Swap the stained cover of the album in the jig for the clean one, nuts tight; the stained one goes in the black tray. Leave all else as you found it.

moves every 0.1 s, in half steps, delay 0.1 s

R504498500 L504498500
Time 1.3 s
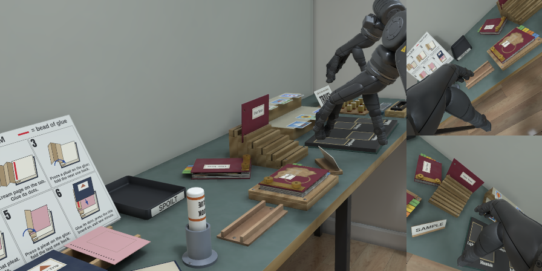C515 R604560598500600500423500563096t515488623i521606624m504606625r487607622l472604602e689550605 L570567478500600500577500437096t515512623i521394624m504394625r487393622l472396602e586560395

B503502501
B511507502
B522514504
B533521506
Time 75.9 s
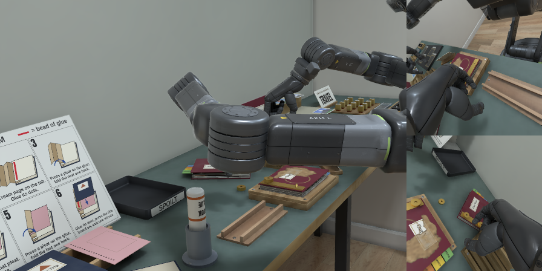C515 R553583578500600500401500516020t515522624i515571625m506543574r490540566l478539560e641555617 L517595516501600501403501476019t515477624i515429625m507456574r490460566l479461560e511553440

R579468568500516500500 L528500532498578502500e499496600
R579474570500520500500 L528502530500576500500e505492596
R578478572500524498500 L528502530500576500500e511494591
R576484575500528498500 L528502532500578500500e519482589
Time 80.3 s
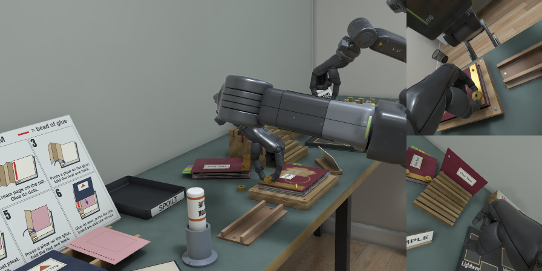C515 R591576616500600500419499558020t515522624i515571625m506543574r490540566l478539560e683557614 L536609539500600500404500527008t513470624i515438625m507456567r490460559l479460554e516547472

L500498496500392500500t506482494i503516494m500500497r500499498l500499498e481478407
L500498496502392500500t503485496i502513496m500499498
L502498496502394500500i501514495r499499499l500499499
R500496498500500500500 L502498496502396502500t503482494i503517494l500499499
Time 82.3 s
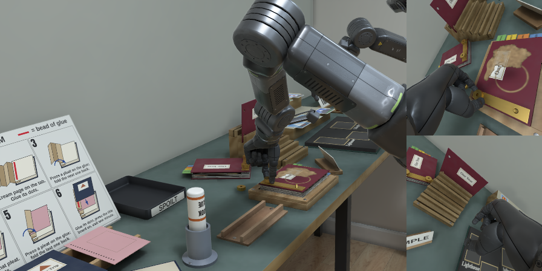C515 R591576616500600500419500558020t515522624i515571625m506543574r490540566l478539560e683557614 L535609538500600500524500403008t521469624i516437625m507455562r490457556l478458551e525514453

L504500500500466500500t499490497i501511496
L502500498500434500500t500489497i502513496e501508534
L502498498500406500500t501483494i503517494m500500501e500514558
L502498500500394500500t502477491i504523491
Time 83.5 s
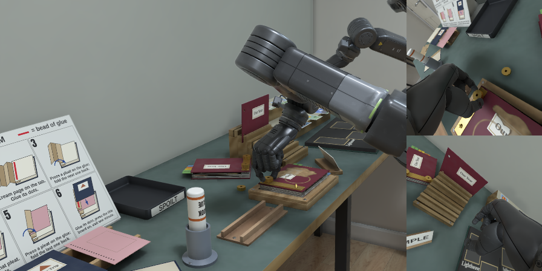C515 R591576616500600500419500558020t515522624i515571625m506543574r490540566l478539560e683557615 L536609539499600501585500553008t517470624i515437625m507455563r490457556l478458551e530528488

L502498496500472498500t502482494i503518494
Lt502483494i503517494
Lt501484495i503516494
Lt501483495i503517494
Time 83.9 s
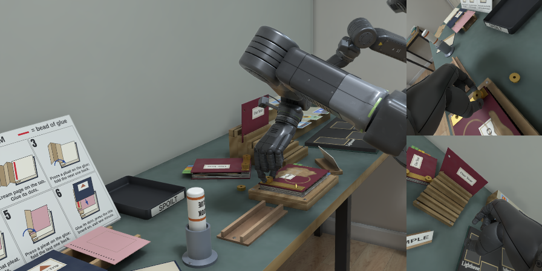C515 R591576616500600500419500558020t515522624i515571625m506543574r490540566l478539560e683557615 L536609539500600500574500567009t517470624i515437625m507455563r490457556l478458551e531527489

Lt501482494i503518493
Lt500488496i501512496
L500498498500502500500t500497499i500503499
L500498498500506500500t500501500i500499500
L500498496500514500500t500501500i500499500
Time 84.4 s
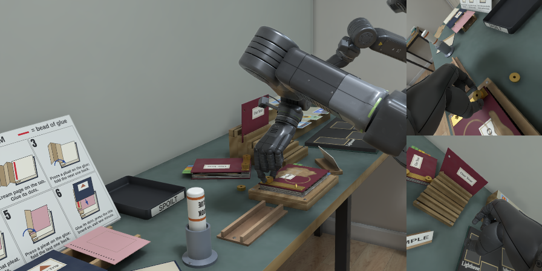C515 R591576616500600500419500558020t515522624i515571625m506543574r490540566l478539560e683557615 L536609539500600500576500565011t517471624i515436625m507455563r490457556l478458551e531527489

L502498496500526500500t500502500i500498500
L500498498500548500500t500502500i500498500
L500498498500570500500t499505500i500495500m500500502r500501502l500501501e492482471
L500498496500588500500m500501506r500503503l501503503e472498450
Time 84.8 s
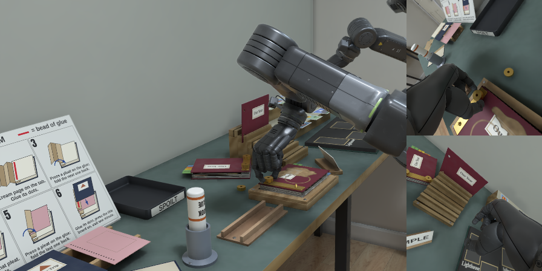C515 R591576616500600500419500558020t515522624i515571625m506543574r490540566l478539560e683557615 L536609539500600500593500536016t517475624i515433625m507455564r490457556l478459551e530525485

L502498496500602500500t498503500m500502508r500501505l501502505
L500500498502606500500m499501507r500501504l500501503
L500498498502606500500i500499500m499500505l500500502
L502498498500606500500r500500502l500499503e467510402
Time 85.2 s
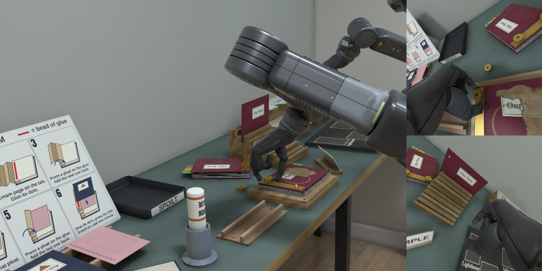C515 R591576616500600500419500558020t515522624i515571625m506543574r490540566l478539560e683557615 L536609539500600500591500459019t515477624i515429625m506457572r490459561l478461555e521526467

L500498498500604500500r500500502
L500498498502598500500m500500501l500500503e479518409
L500498496500590498500r500500502
L498498496500578498500
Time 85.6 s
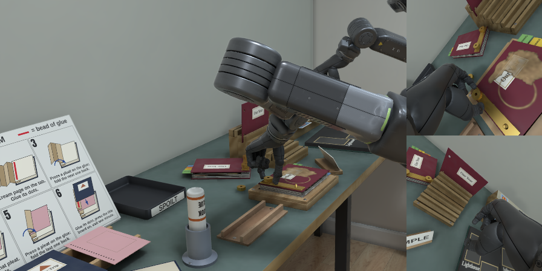C515 R591576616500600500419500558020t515522624i515571625m506543574r490540566l478539560e683557615 L536609538500600499540499408020t515478624i515429625m506457574r490459564l478461559e517529449

L498496498502566498500r500500502e502496470
L500498498502560500500
L498496500502556500500l501500500e491524485
L498498500500558500500e475568482
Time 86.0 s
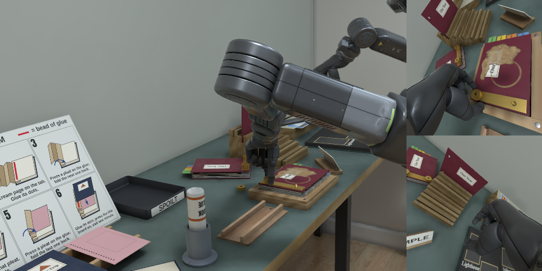C515 R591576616500600500419500558020t515522624i515571625m506543574r490540566l478539560e683557615 L536609538500600500500500400020t515478624i515429625m506457574r490459566l478461559e517529445

L500500498500560500500e471592486
L500498496502562500500e475598494
L500498496502572500500e481604511
L500498498500588500500e487594537
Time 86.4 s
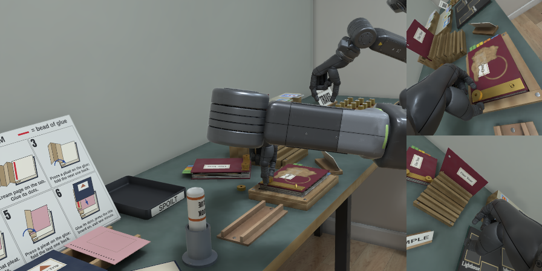C515 R591576616500600500419500558020t515522624i515571625m506543574r490540566l478539560e683557615 L536609538500600500449500414020t515478624i515429625m506457574r491459566l479461559e511552443

L502500498500600500500
L502500500500606500500
L502496500502606502500e511514593
L502498498502610502500
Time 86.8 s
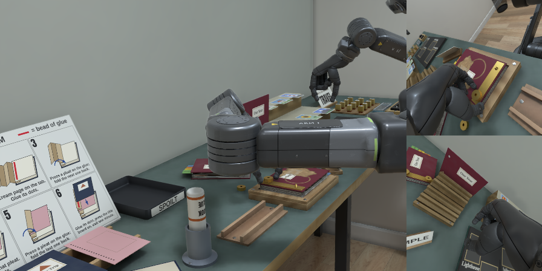C515 R591576616500600500419500558020t515522624i515571625m506543574r490540566l478539560e683557615 L536609539501600500403501474020t515478624i515429625m506457574r491459566l479461559e511562459

L500498498500608502500e523488601
L500500498498608502500
L500498498500608502500e533470590
L500498498500610502500e538450579
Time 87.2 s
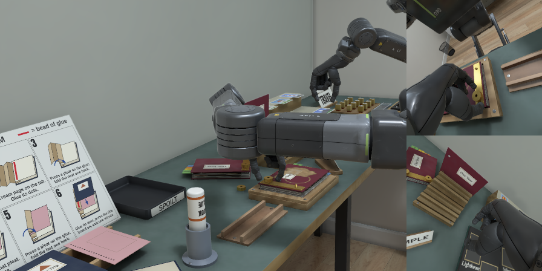C515 R591576616500600500419500558020t515522624i515571625m506543574r490540566l478539560e683557615 L536609539502600501415501552020t515478624i515429625m506457574r491459566l479461559e517559479

L500496496500608504500e541434569
L500496496500608504500e538444555
L498498496500600502500
L498500498500584500500e518482525
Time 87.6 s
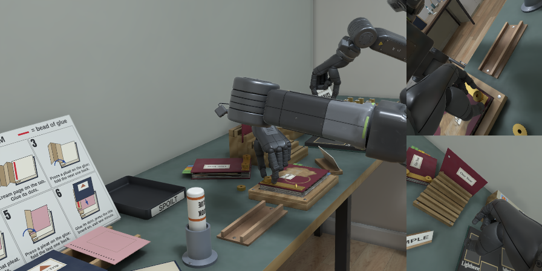C515 R591576616500600500419500558020t515522624i515571625m506543574r490540566l478539560e683557614 L536609538500600500477500597020t515478624i515429625m506457574r491459566l479461559e524549490

L500498498500562500500e515470513
L500498498500540502500
L502498498500522502500t500496500i500504500e509484507
L500498498500506500500
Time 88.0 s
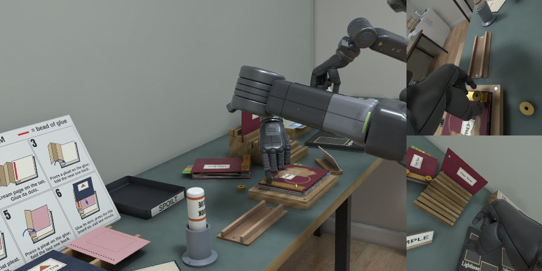C515 R591576616500600500419500558020t515522624i515571625m506543574r490540566l478539560e683557615 L536609538500600500511500599018t515477624i515430625m506457574r491459566l479461559e526544491

L500496498500494500500
L500498496500484500500t500497500i500504500
L502500496500470500500
L500498498500448500500t500500501i500504500
